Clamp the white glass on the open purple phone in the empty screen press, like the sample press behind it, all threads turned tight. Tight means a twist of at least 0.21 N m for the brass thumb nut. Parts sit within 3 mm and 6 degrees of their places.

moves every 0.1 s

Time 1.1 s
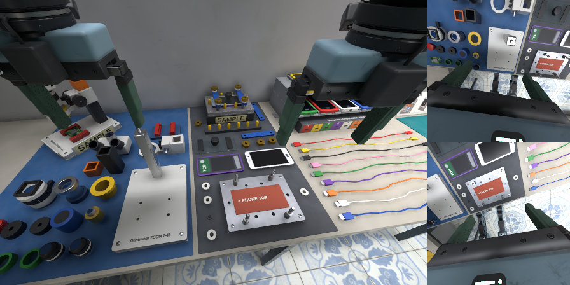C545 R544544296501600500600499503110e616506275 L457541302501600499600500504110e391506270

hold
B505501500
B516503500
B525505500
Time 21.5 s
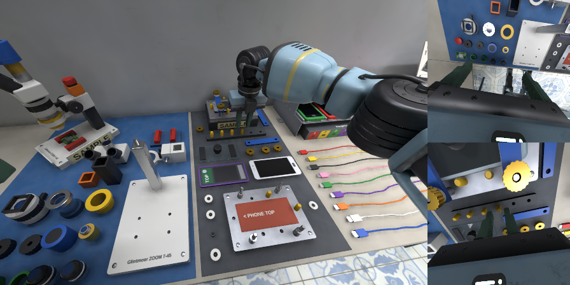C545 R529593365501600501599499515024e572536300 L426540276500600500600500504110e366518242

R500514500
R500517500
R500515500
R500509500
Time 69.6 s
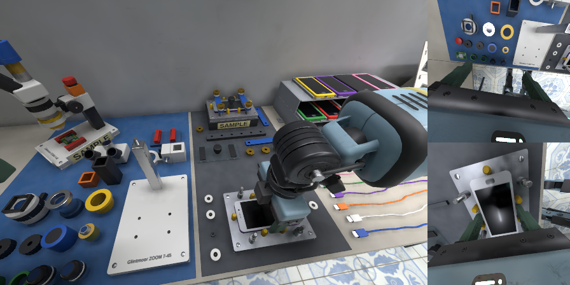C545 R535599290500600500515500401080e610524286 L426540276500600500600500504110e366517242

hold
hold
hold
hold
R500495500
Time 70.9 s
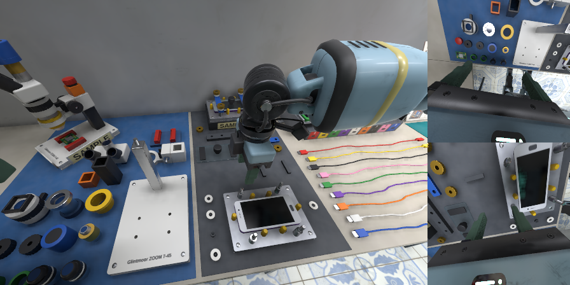C545 R522586313500600499514499401055e597520292 L426540276500600500600500504110e366517242

R476501544501500500493
R477501543501500500500
R477501543501501500495
R478504541
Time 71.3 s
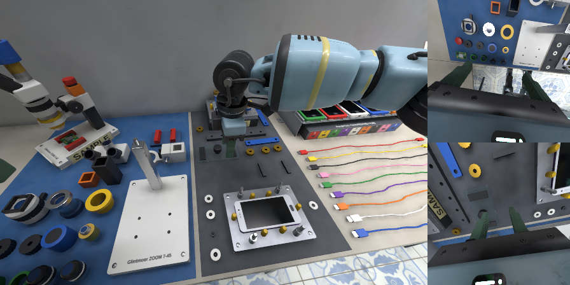C545 R512587332501600500513500401044e582523297 L426540276500600500600500504110e366517242

R480508536e465509507
R486510526e474507504
R492510516
R497506507
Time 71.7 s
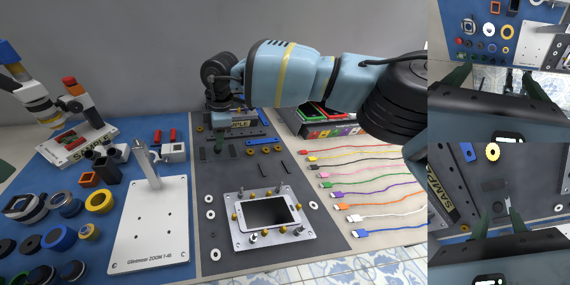C545 R506590342501600500513500401044e570527299 L426540276500600500600500504110e366517242

hold
hold
hold
hold
R500503501
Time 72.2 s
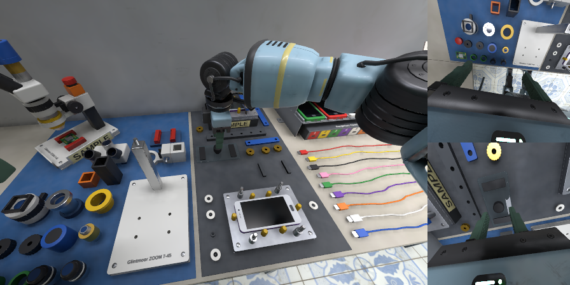C545 R506590342501600500513500401044e570527299 L426539276500600500600500504110e366517242

R499507502499500501500
R499512501
R499516500
R500519500
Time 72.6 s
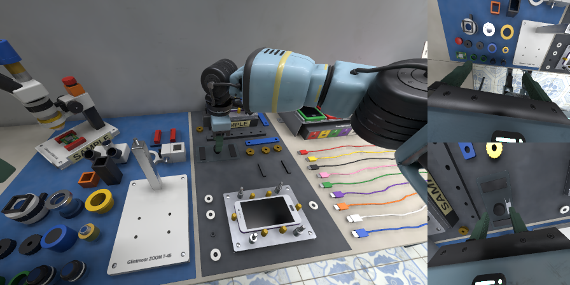C545 R506595343500600499513499401044e569530300 L426540276500600500600500504110e366517242

R500518500
R500513500
R500508500
R500504500
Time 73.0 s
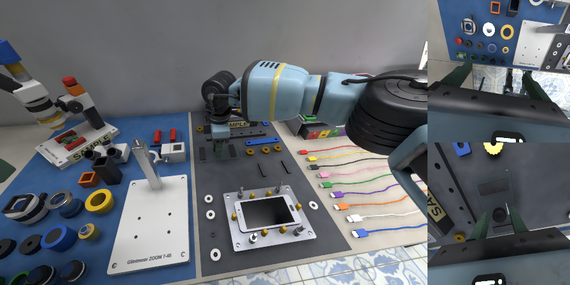C545 R506601343500600500513500401044e569533300 L426540276500600500600500504110e366517242

hold
hold
R500500500500500500476
hold
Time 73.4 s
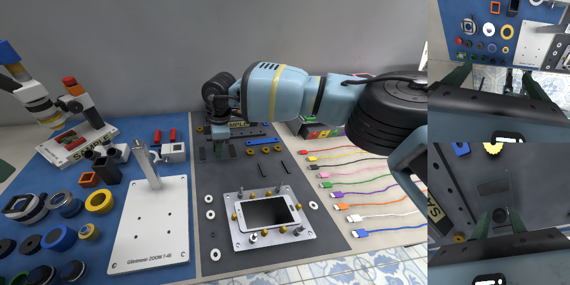C545 R506602343500600500513500401034e569534300 L426540276500600500600500504110e366517242

hold
hold
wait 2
R500494500500500500490
R500487500
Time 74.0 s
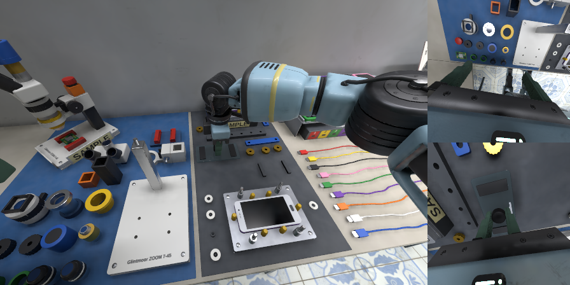C545 R506601343500600500513500401026e569533300 L426540276500600500600500504110e366517242

R501475499
R502466496
R507463487500499500500
R513468477
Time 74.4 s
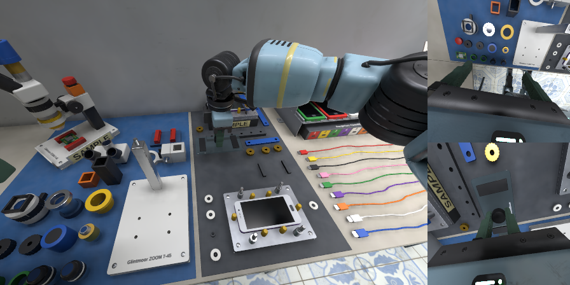C545 R507588340500600500514500401026e573526299 L426540276500600500600500504110e366517242

R519478466e533479491
R523489457
R525496454
R525500453
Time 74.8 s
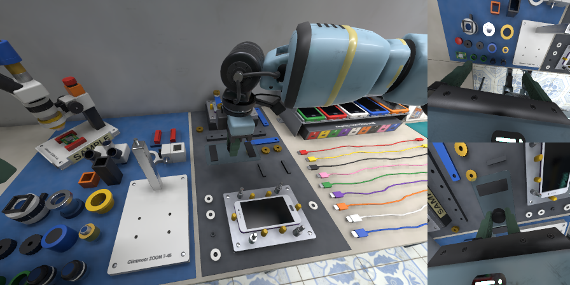C545 R517582323499600500514500401026e589519295 L426540276500600500600500504110e366518242

R525500454
R525500454e532495485
R525501454e530495484
R525501455e528495483
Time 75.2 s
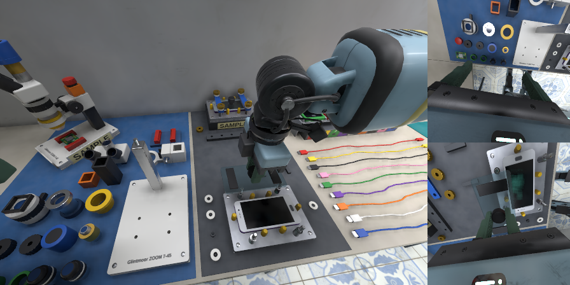C545 R528582303499600500514500401026e604517288 L426540276500600500600500504110e366518242

R521501462
R515503471
R508509484
R503514494500500499500
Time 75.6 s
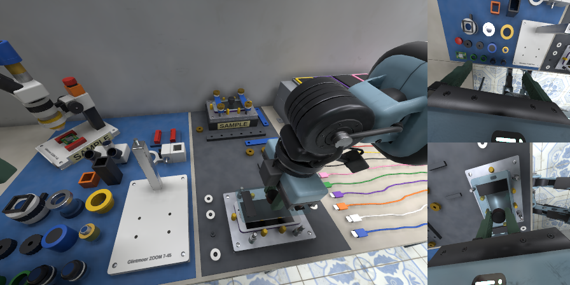C545 R535583290499600500514500401026e611518283 L426540276500600500600500504110e366518242

R501514498
R500511500
R500509500
R500508500
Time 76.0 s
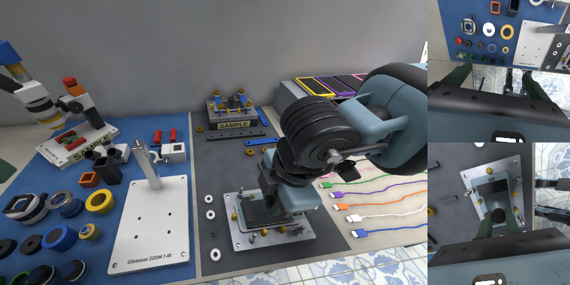C545 R535588290500600500514500401026e611520285 L426540276500600500600500504110e366518242

R500507500
R500505500
R500502500
hold
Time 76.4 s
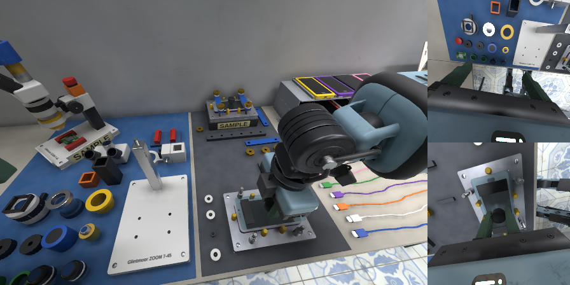C545 R535591290500600500514500401026e611522285 L426540276500600500600500504110e366518242

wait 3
R500501500500499500500
R500502500
R500505500500499500500
R500507500
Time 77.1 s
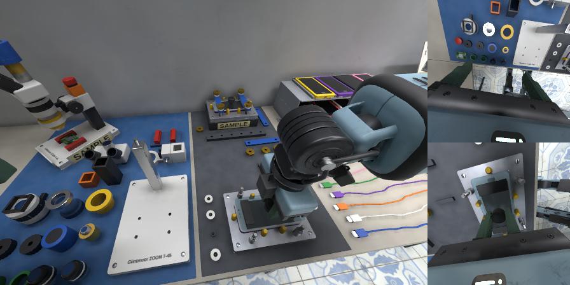C545 R535592290500600500515500401026e611522285 L426540276500600500600500504110e366518242

R500506500
R500505500
R500504500
R500503500
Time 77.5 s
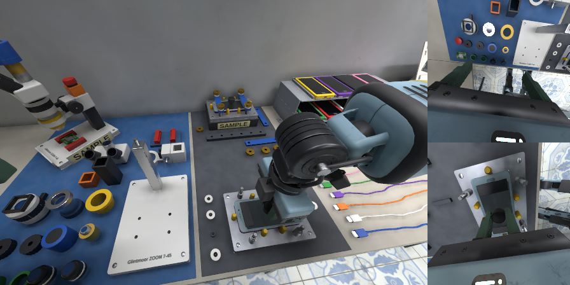C545 R535595290500600500516500401026e611524286 L426540276500600500600500504110e366518242

hold
hold
R500501501500500500510
R500501501500500500507
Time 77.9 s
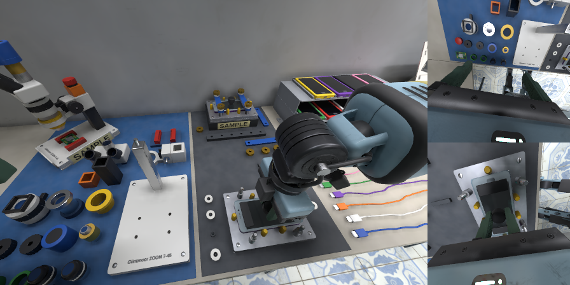C545 R535595290500600499516499401033e611524286 L426540276500600500600500504110e366518242

R500501500
Re498497500
hold
hold
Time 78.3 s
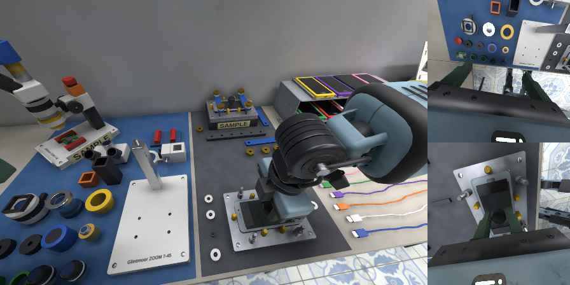C545 R535595290500600499516500401033e611523286 L426540276500600500600500504110e366518242

hold
R500493500
R500486500
R500480500
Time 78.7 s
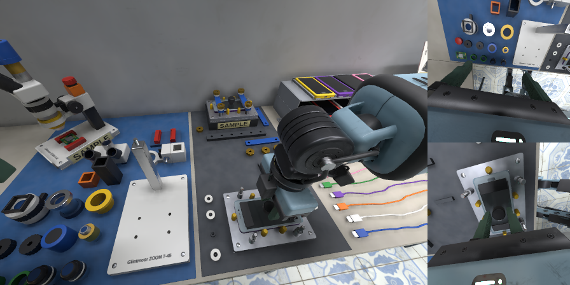C545 R535592290500600500516500401033e611522285 L426540276500600500600500504110e366517242

R501478503
R503484513
R505493525e501497498
R507499539e501501500
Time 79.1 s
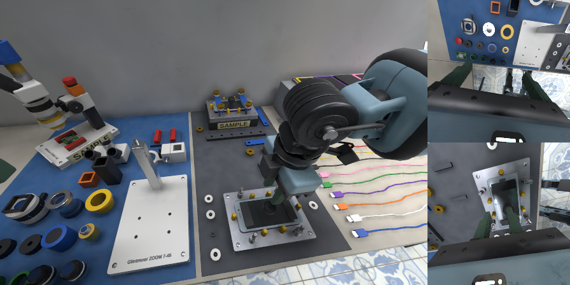C545 R537585298500600499516499401033e612519284 L426540276500600500600500504110e366517242

R509500549e498505503
R511500553501499500500e496508505
R511500554e492506507
R510500554e488505509
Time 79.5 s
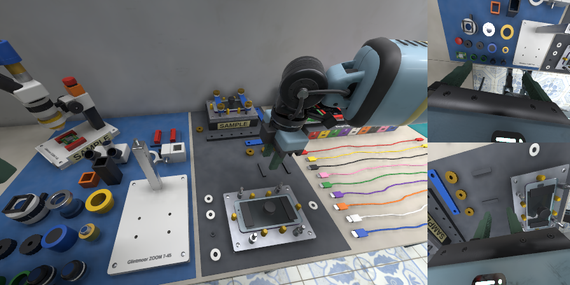C545 R541585321500600500516500401033e610522286 L426540276500600500600500504110e366518242

R510501554e486506510
R511501554e482506512
R511501554
R510505550501499500500
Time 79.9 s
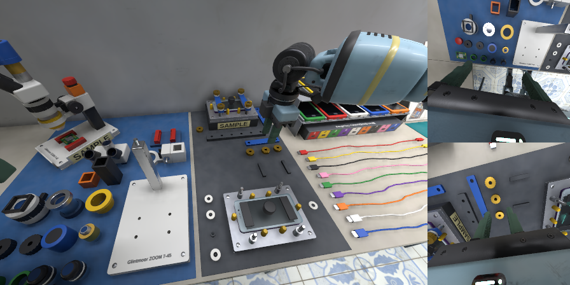C545 R546586345500600499517500401033e603525291 L426540276500600500600500504110e366517242

R508511544
R505519531
R502524516
R501521507
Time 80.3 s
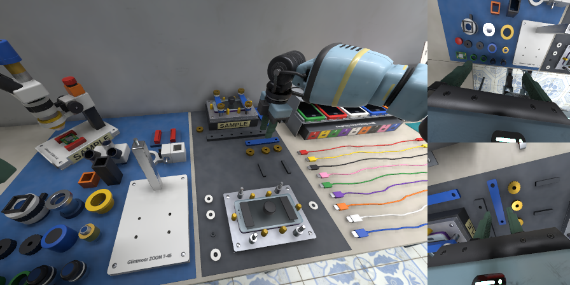C545 R548594356500600500517500402033e595531295 L426540276500600500600500504110e366517242

R500513502
R500506500
hold
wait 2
R500500500
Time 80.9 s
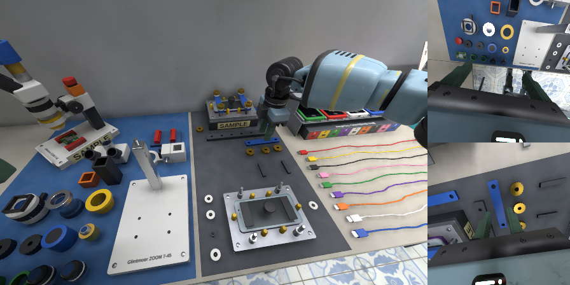C545 R548597356500600500517500402033e595532295 L426540276500600500600500504110e366518242

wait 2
R499504500
R499508499499500500500
R500513499
R500517500
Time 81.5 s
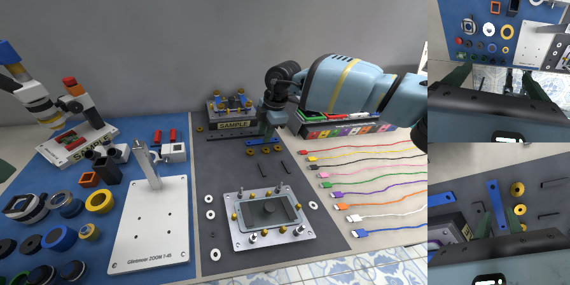C545 R548600356500600499517500402033e594534295 L426540276500600500600500504110e366518242

R500515500
R500510500
hold
hold
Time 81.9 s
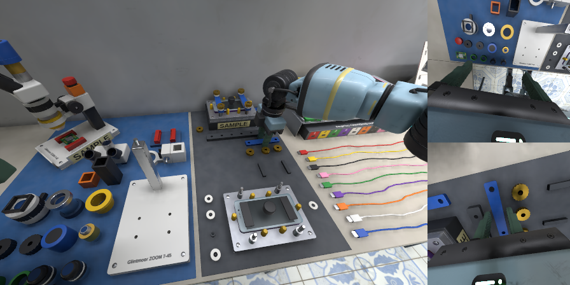C545 R548605356500600499517499402033e594537296 L426540276500600500600500504110e366518242

R500500500500500500478
hold
hold
hold
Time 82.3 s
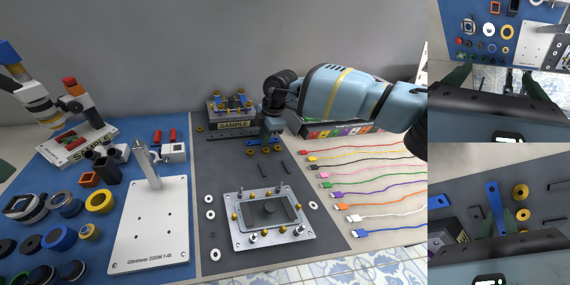C545 R548605356500600499517499402021e594537296 L426540276500600500600500504110e366518242

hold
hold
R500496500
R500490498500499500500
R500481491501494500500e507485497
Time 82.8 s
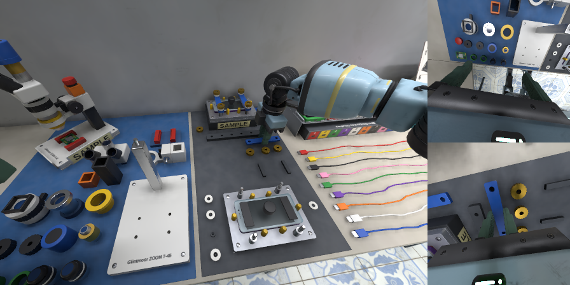C545 R548602355500600499519500402021e595536295 L426540276500600500600500504110e366518242

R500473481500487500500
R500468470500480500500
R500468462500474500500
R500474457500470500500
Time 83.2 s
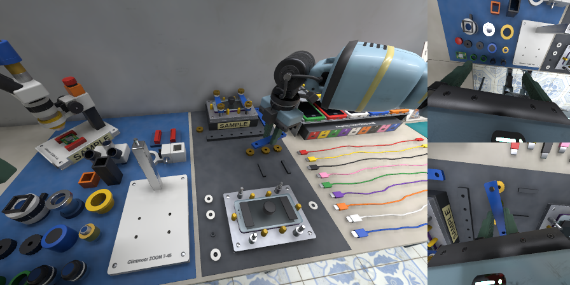C545 R548588341500600500551500414022e604527291 L426540276500600500600500504110e366518242

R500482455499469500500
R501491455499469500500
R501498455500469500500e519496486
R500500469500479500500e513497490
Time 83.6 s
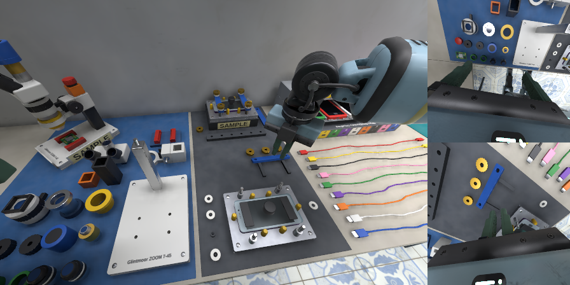C545 R548585322500600501583501445011e614524284 L426540276500600500600500504110e366517242

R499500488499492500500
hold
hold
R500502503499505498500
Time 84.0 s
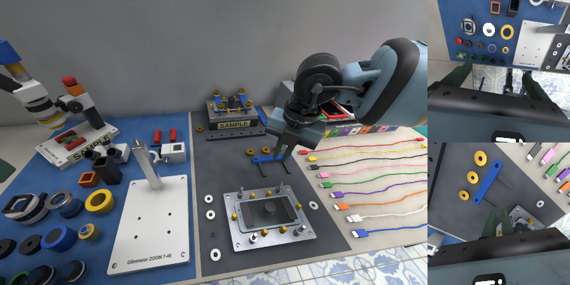C545 R548585321500600500585500447011e615524283 L426540276500600500600500504110e366517242

R499504507498510496506
R496509513495518494500
R494512517492526493508
R493514519490530492500
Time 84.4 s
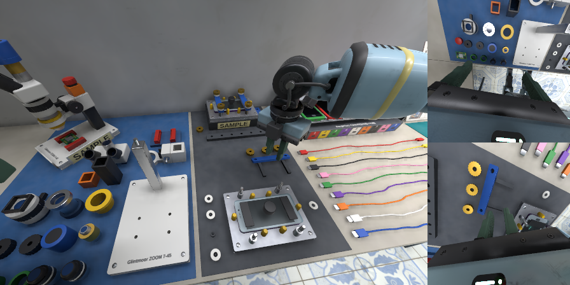C545 R546589327508599489563486423022e607525288 L426540276500600500600500504110e366517242

R492514520490531492504
R492513520489530494500
R492512518490528496500e469510514
R494509513492521497500
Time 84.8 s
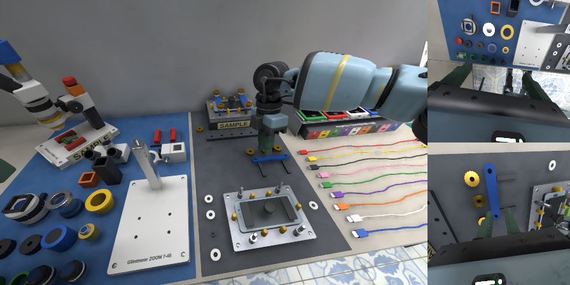C545 R542595335508595470523469408026e592530296 L426540276500600500600500504110e366517242

R496506508495513499500
R498503504498506500500
R500501502500502500503
hold
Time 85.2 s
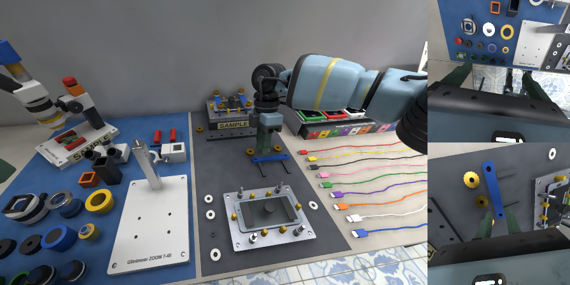C545 R542596337506594466515465407029e588532297 L426540276500600500600500504110e366517242

hold
hold
R500504498
R501509496
R501513495
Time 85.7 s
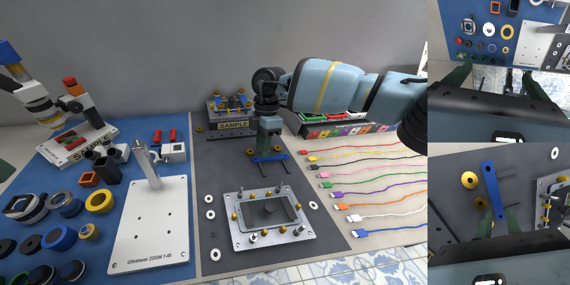C545 R542598335506594466515466407029e589533297 L426540276500600500600500504110e366517242

R501513495
R501511496
R500508497
R500505498
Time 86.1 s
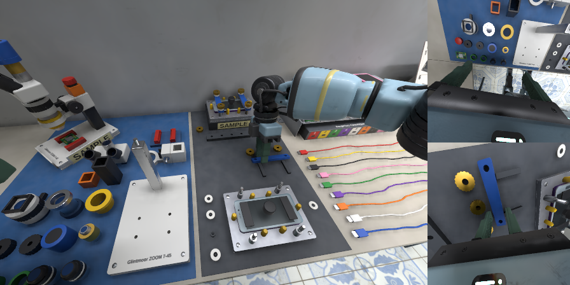C545 R542603334506594466515466407029e590535297 L426540276500600500600500504110e366518242

hold
hold
R500502500500501500482
hold
hold
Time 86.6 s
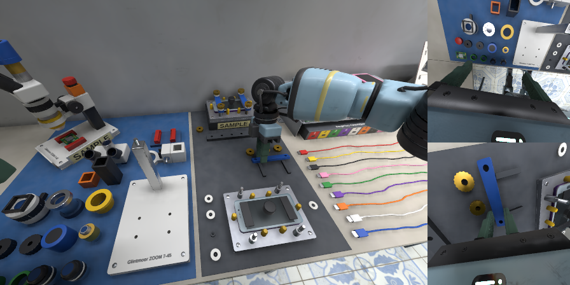C545 R542603334505594466514466407021e591535297 L426540276500600500600500504110e366518242

hold
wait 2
R500495500
R500488499500499500500
R501477498500498500500
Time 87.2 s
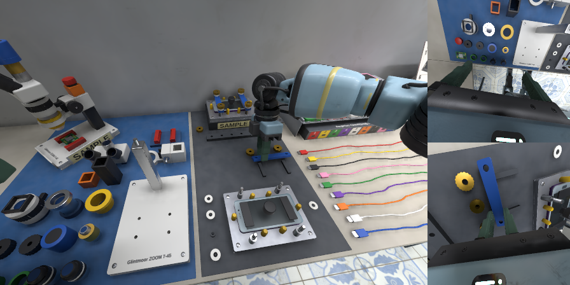C545 R542599333506594466515466407021e591534297 L426540276500600500600500504110e366517242

R501469495500496500500
R503466487503488501500
R505470477506479502500
R506479468509471503500e528479484
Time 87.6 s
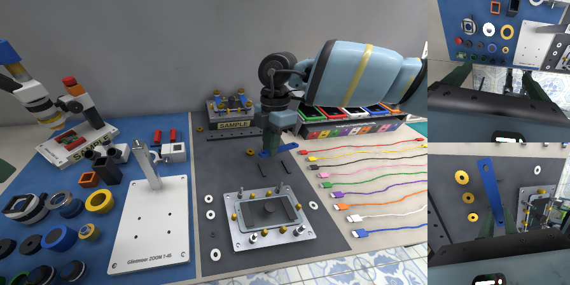C545 R544586326510596475538473411021e597526293 L426540276500600500600500504110e366517242

R506489463511466505500e533485481
R506496460511463508500e538495478
R505499456510460510500e541501475
R505500453507458510500e537504475
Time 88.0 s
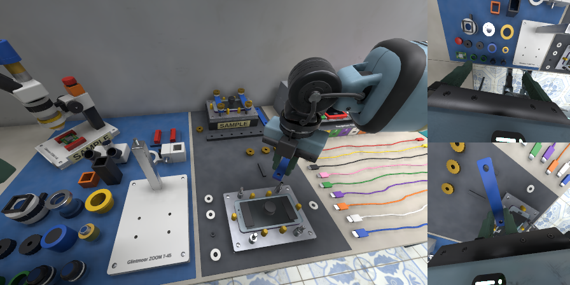C545 R546584308506600497583493445021e613523284 L426540276500600500600500504110e366518242

R505500452504458508500e530505477
R505501453502460505500e522505481
R505501456500462501500e517503486
R504501465499470500500
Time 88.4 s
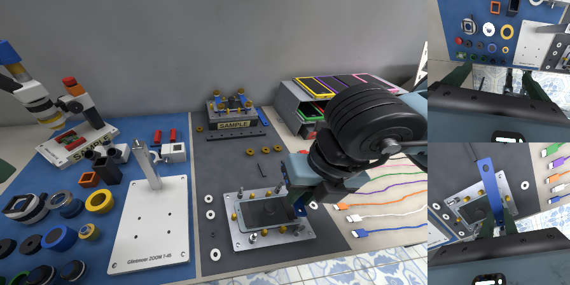C545 R549584288500600501600500501021e624524275 L426540276500600500600500504110e366517242

R503501477499481500500
R502502489499490500500
R501505496
R500507499
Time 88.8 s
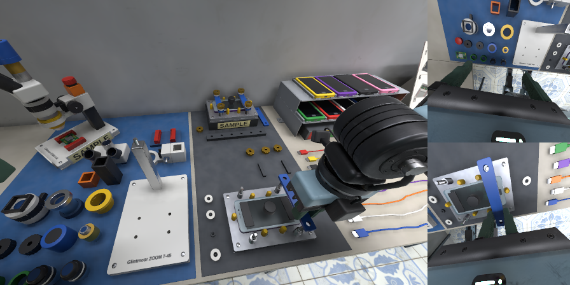C545 R549586283500600500599500515021e626526274 L426539276500600500600500504110e366517242

R499506500
R500503501
R500501501
hold
hold
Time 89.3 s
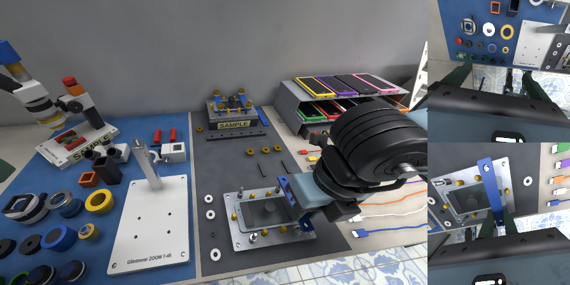C545 R549587284500600500599500515021e626527274 L426539276500600500600500504110e366517242

hold
R500501500
R499502500501501499500
R499505499
R500507499500500500500
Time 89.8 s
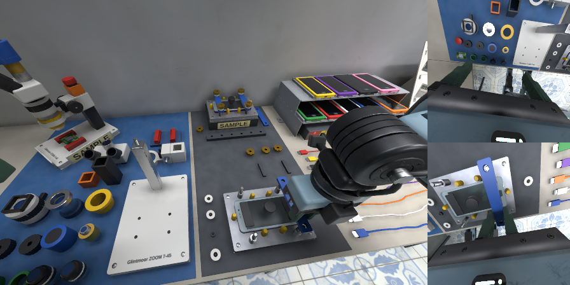C545 R549589283501600501599499514021e625527275 L426539276500600500600500504110e366517242

R501510500
R501511501
R500510500
R499508500
